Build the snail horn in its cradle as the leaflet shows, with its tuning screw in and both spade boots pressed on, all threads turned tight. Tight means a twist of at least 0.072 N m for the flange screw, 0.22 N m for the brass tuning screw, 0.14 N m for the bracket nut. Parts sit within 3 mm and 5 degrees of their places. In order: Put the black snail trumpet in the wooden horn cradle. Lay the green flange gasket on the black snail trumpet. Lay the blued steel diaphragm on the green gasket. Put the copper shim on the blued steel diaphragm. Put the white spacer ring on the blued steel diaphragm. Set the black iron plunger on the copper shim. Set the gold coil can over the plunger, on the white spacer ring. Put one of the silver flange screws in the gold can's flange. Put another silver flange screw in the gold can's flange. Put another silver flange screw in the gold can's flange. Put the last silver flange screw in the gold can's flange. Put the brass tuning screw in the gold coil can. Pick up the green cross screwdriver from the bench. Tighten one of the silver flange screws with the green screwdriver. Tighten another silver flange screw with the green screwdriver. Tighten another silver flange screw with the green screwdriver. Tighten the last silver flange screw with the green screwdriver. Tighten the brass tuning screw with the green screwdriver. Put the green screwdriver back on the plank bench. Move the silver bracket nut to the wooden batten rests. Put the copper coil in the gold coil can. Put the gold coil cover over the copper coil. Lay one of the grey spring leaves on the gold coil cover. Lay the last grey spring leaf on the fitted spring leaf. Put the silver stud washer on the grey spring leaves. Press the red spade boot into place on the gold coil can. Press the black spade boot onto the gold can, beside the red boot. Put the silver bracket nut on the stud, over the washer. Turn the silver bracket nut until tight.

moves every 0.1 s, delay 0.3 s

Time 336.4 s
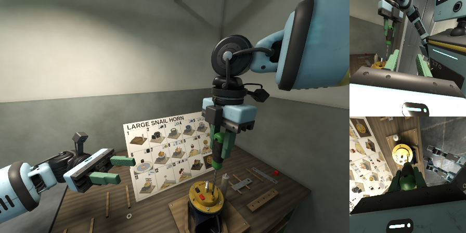C520 R528550317500600500544500410032e587496268 L470555308594479471471500404046e372570263

R500499499500443500500
R500500499500443500500e505512508
R501500500501443500500
R500500501501443500500
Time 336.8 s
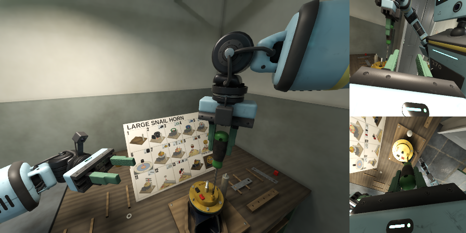C520 R528550317500600500594500465032e590502272 L470555308594480471471500404046e372570263

R500500500500443500500e502512508
R500500500500444500500
R500500500500443500500
R500500500500443500500e501511507
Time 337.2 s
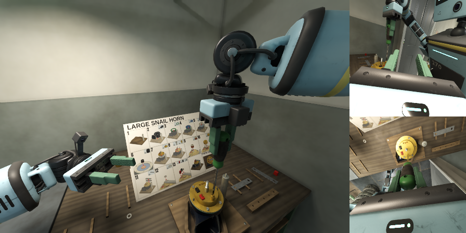C520 R528550317500600500588500548032e592508276 L470555308594480471471500404046e372570263

R500500500500443500500
R501500500501443499500
R500500500500443500500
R500500500500442500500e500509505
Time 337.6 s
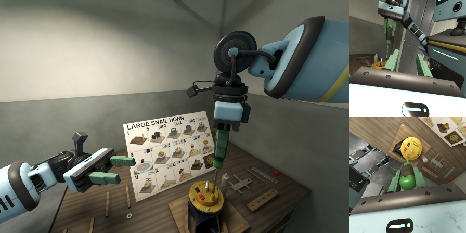C520 R528550317500600500522500598032e592513279 L470555308594480471471500404046e372570263

R500500500500443500500
R500500500500443500500
R500500500500443500500
R500500500501442500500e499507504
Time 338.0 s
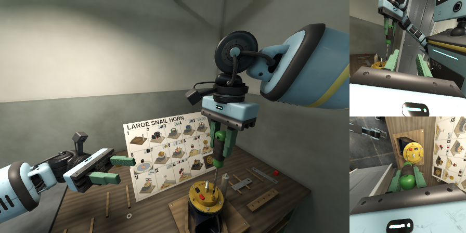C520 R528550317500600500432500574032e592519282 L470555308594480471471500404046e372570263

R500500500501442499500
R500499500500447499500
R499500500500467500500
R500500501500488500500
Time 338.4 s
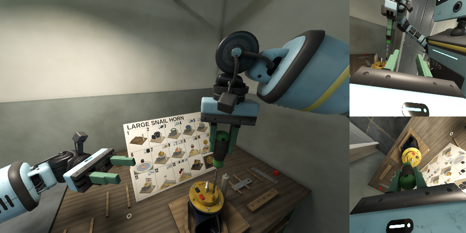C520 R528550317500600500400500508032e592522284 L470555308594480471471500404046e372570263

R500500500
R500500499500500500500
hold
R500500500
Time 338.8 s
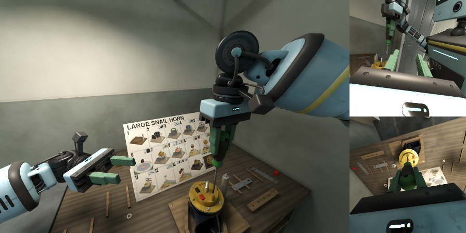C520 R528550317500600500409500458032e591525286 L470555308594480471471500404046e372570263

hold
Re501496498
R500502501
R500507501
R500511500500502500500e504502499
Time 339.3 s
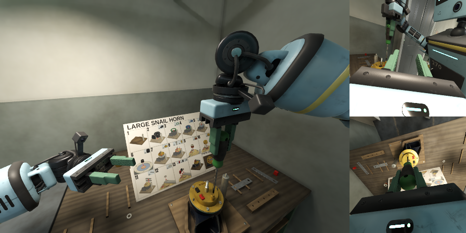C520 R528550317500600500409500458032e591525286 L470555308594480471471500404046e372570263

R500507500500516500500
R500503500500533501500
R500503501500547501500
R500503501499555500500e502492495
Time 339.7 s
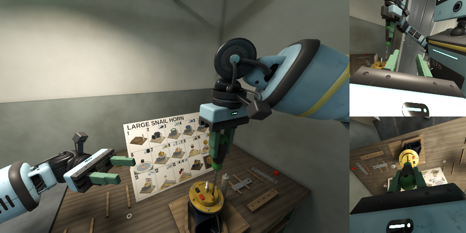C520 R528553318500600500409500459032e592524285 L470555308594479471471500404046e372571263

R500503501499559500500
R500503500500560500500e502490494
R500503500500561500500
R500504500500561500500e501488493
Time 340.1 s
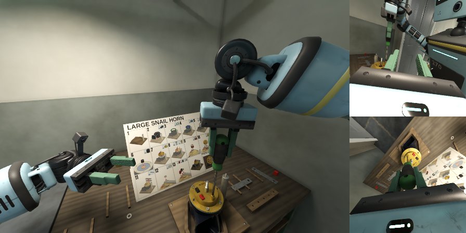C520 R528552318500600500402500521032e593521284 L470555308594480471471500404046e372571263

R500504500500561500500e500487493
R500504500500561500500e499487493
R500504500499561500500e498489494
R500504501499560500500e497489494
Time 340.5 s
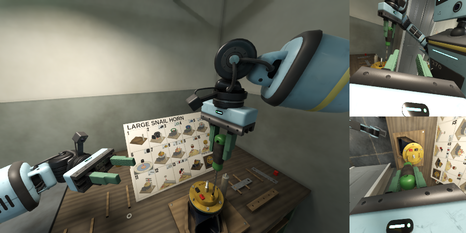C520 R528552318499600500455499589031e593517281 L470555308594480471471500404046e372571263

R500504500499560500500e497488493
R499504500499560500500e496487493
R499504500499561500500e496487493
R499504500499561500500e495487493
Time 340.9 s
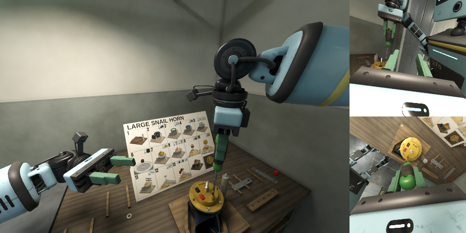C520 R528552318500600501542500591031e593511278 L470555308594479471471500404046e372571263

R500504500499560500500e495487492
R500504500499560500500e494487491
R499504500499560500500e493487491
R499504500499561500500e492486491
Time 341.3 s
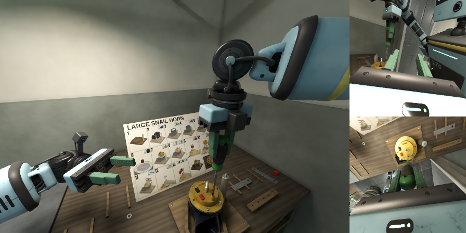C520 R528553318500600500597500524031e591505274 L470555309594480471471500404046e372571263

R499504500499561500500e491486490
R499504500499556500500
R499501500499531500500
R500498500500507500500e502502502
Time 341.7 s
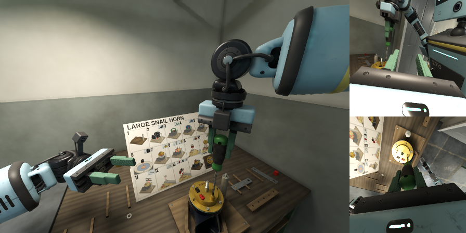C520 R528553318500600500580500439031e588499270 L470555308594480471471500404046e372571263

R500494499
R500492499500495501500e504505504
R500494500500476500500
R500498501500455500500
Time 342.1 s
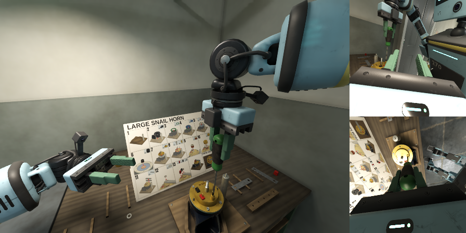C520 R528552318501600500542500409031e587496268 L470555308594479471471500404046e372570263

R500500500500445500500
R500500500500443500500
R500500499500443500500e504512508
R500500500500443500500
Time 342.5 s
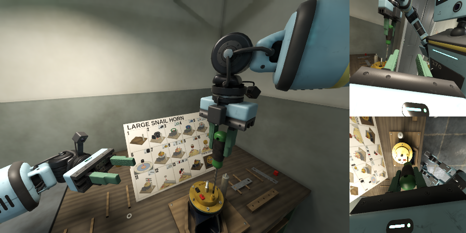C520 R528550318500600500571500429032e589500271 L470555308594480471471500404046e372570263

R500500500500443500500
R500500500500443500500e502511508
R500500500501443500500
R500500500501443500500
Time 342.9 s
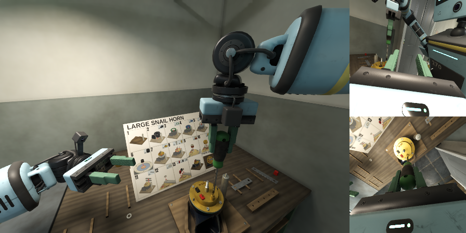C520 R528550317500600500600500507032e591506275 L470555308594480471471500404046e372570263

R500500500500442500500
R500500500500442500500e501510506
R501500500500443500500
R500499500500443499500
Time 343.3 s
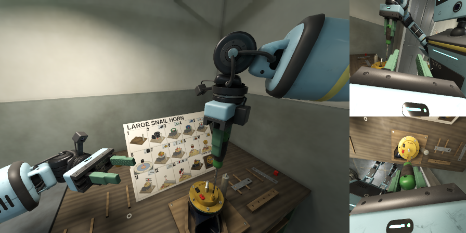C520 R528550318500600501561500580032e592511278 L470555308594480471471500404046e372570263

R500500500500442499500
R500500500500443500500e500510505
R500500500500443500500
R500499500500443500500
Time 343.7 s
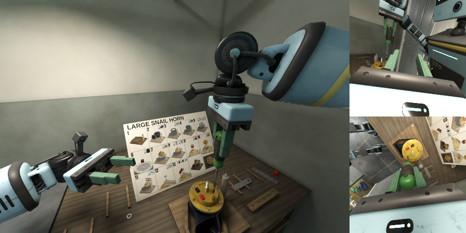C520 R528550318500600500479500598032e592517281 L470555308594480471471500404046e372570263

R499500500500443500500e499509505
R500501500500443500500
R500500500501443500500
R500500500500446500500e498508504
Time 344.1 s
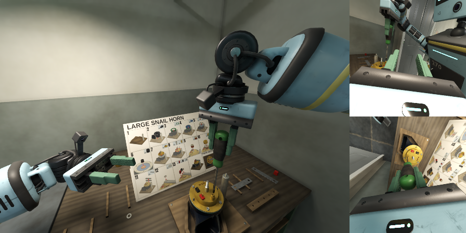C520 R528550318500600500412500548032e592521284 L470555308594480471471500404046e372570263

R500499500500466500500
hold
hold
R500500500500500500500
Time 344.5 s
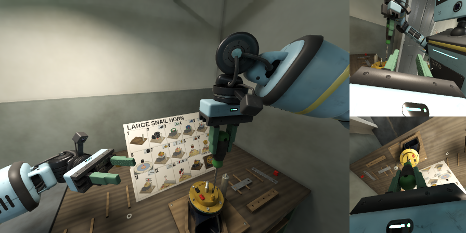C520 R528550318499600500405499467032e591525286 L470555308594480471471500404046e372571263

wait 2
R500501500
R501503500e503496497
R501507500
R500509499500502500500
R500508500500516500500
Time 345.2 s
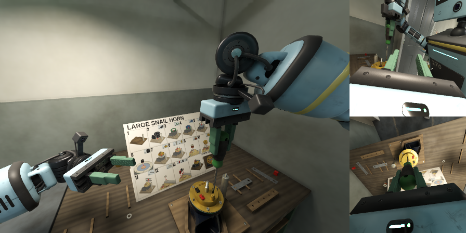C520 R528550318499600500409499458031e591526286 L470555308594479471471500404046e372570263

R500504500500533499500
R500504500499547499500
R500504501499556500500e503490494
R500504501499560500500
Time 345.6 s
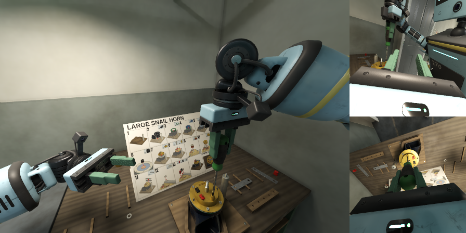C520 R528553318499600500406499466032e593525285 L470555308594480471471500404046e372570263

R500504500500560500500
R500504500500560499500
R500504500499561500500e501489494
R501504500499561500500e500487493
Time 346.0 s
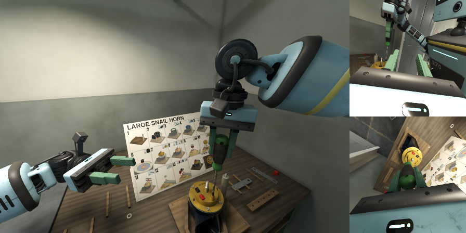C520 R528553318499600500409499542031e593521284 L470555308594480471471500404046e372571263

R500504500499560500500e500488493
R500504500499561500500e499489494
R500504500499561500500e498489494
R500504500499560500500e497489494
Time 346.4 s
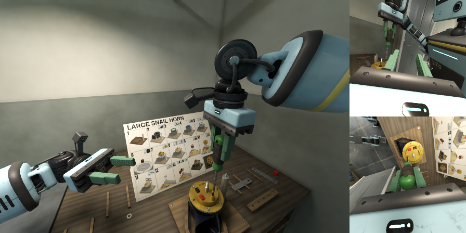C520 R528553318499600501476499597031e594516281 L470555308594479471471500404046e372571263

R500504500499561500500e497488494
R500504500499561500500e496487493
R500504500499561500500e495487493
R499504500499560500500e495488493
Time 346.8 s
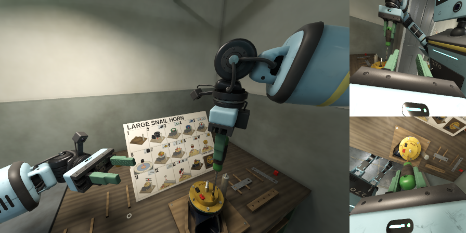C520 R528552318499600501561500579031e593511278 L470555308594479471471500404046e372570263

R500504500499560500500e494487492
R500504500499561500500e493486491
R500504500499561500500e493486491
R499504500499560500500e492486491
